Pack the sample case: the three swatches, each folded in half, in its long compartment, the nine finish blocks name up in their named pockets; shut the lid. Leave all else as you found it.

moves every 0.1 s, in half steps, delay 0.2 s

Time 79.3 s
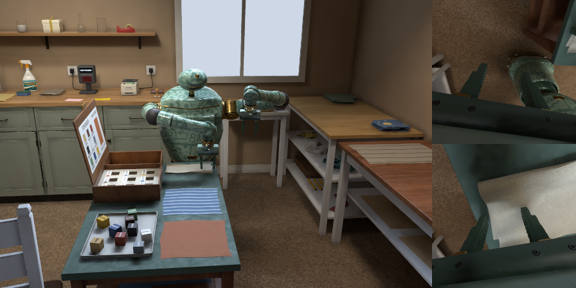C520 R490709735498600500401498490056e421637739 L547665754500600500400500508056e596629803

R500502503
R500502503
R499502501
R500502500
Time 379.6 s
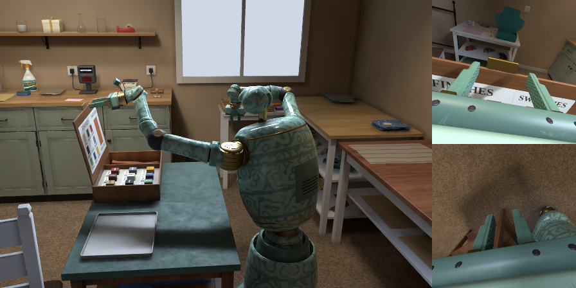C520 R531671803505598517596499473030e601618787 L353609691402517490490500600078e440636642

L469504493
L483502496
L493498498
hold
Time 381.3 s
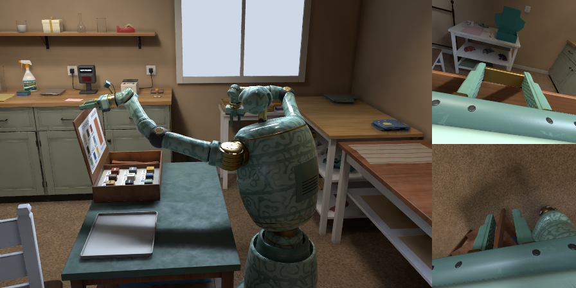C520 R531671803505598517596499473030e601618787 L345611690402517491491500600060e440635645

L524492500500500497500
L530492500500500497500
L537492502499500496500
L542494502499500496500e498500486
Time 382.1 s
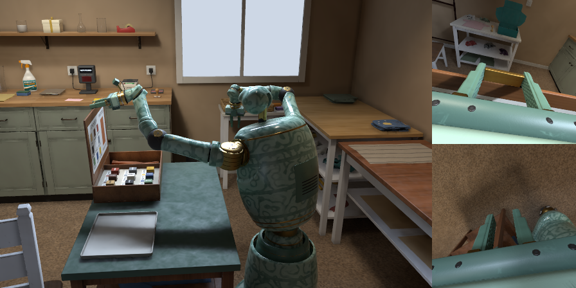C520 R531671803505598517596499473030e601618787 L359610691403523491490499600060e439636641

L556502503499500493500
L556504503499500493500
L556506503501500489500e500506503
L554508503501500486500e501502507
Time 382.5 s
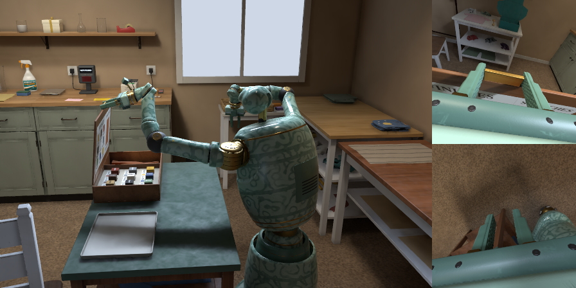C520 R531671803505598517596499473030e601618787 L371611692404528491490499600060e439639640

L554510503501500486500e501506513
L551512503501500486500e501510516
L544510501499500487500e502510517
L538510500501500489500e502510517
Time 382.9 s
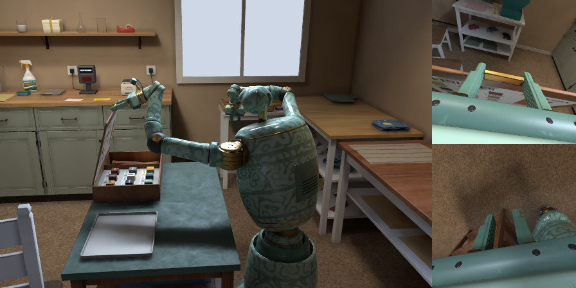C520 R531672803505598517596499473030e601618787 L382614693408537491490499600060e439641643

L530508500500500492500e502506514
L521504500499500493500e501504510
L511502498
L506498497
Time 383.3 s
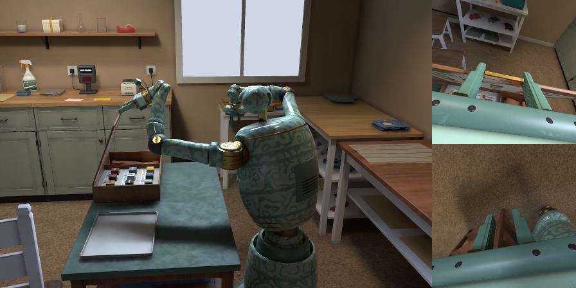C520 R531671803505598517596499473030e601618787 L388617694410544492490499600060e439642645

hold
hold
Le500490492
Le500470476
Le500456465
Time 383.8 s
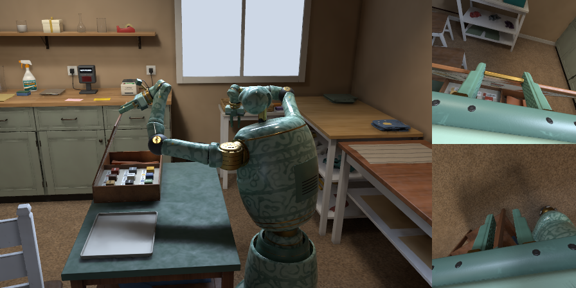C520 R531671803505598517596499473030e601618787 L389617694411544492490499600060e439642645

Le503454465
Le507450466
Le510448467
Le510450469
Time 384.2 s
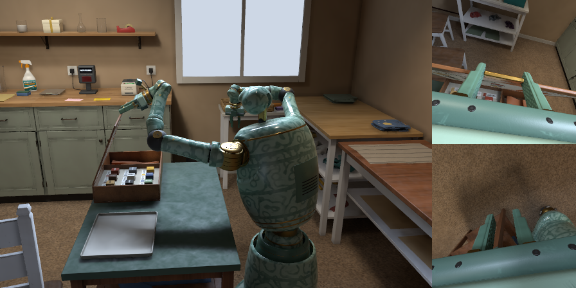C520 R531671803505598517596499473030e601618787 L389617694411544491490500600060e440632638

Le514456477
Le515456478
Le516456482
Le519454483
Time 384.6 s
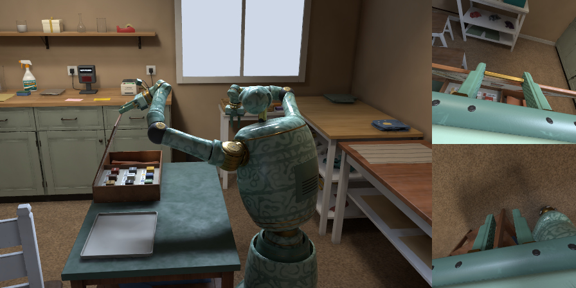C520 R531671803505598517596499473030e601618787 L389617694411544492490500600060e443622632

Le522452486
hold
hold
hold
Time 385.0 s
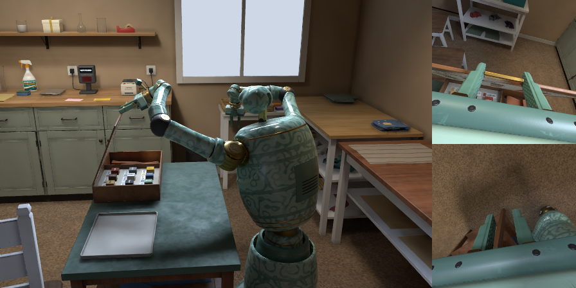C520 R531672803505598517596499473030e601618787 L389617694411544492491500600060e446615630

L510502496500500497500
L519506497500500494500
L526510498499500493500
L531514499499500490500
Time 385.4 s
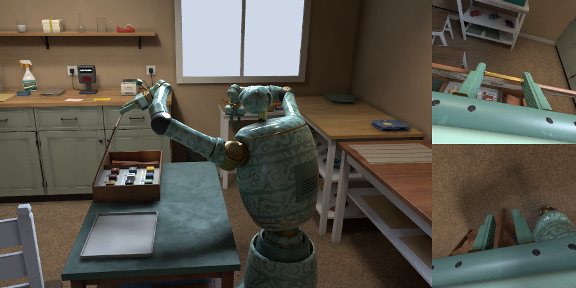C520 R531672803505598517596499473030e601618787 L391618694411545492491500600060e446614629

L538520500499500484500
L543522499501500483500
L547526501500500482500
L548530500501500480500
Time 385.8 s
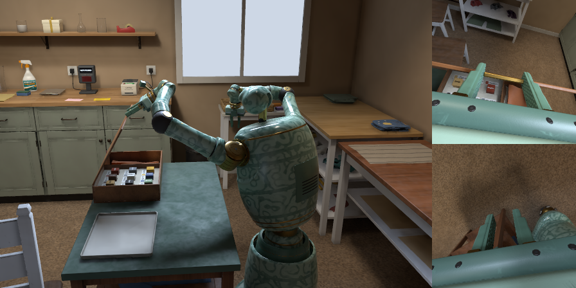C520 R531672803505598517596499473030e601618787 L398622695416553492491500600060e447612629

L548532500500500479500
L545532499500500479500
L544534501501500480500
L544536501502498479500
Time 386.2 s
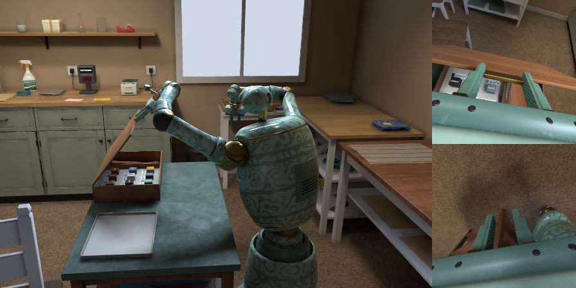C520 R531672803505598517596499473030e601618787 L408630696424565493491500600060e449610628

L543538499501500477500
L540540499500500479500
L540542499500500482500
L537544499501500483500
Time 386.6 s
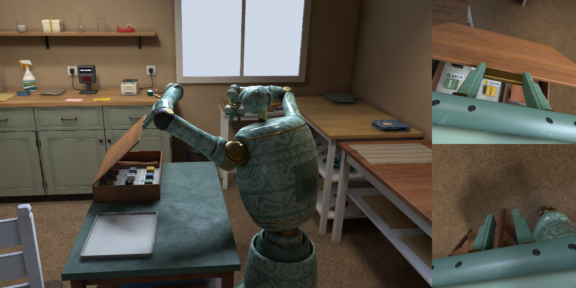C520 R531672803505598517596499473030e601618787 L417638697434575494490500600060e449609628

L537544499499500484500
L533546497499500484500
L528544499501500486500
L526538498499500487500
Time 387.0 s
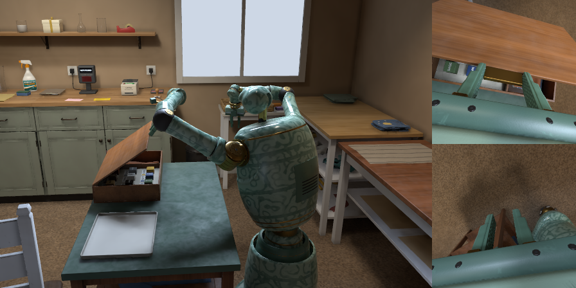C520 R531672803505598517596499473030e601618787 L424648697443582495490500600060e448611628

L520532498499500490500
L517528498500500492500
L513520496499500493500
L510512496
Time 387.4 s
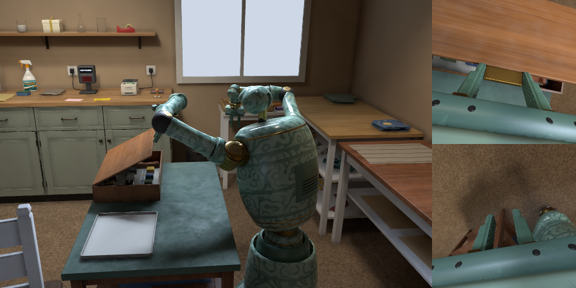C520 R531672803505598517596499473030e601618787 L428656698449586495490500600060e447613628

hold
hold
hold
L506504497499500496500
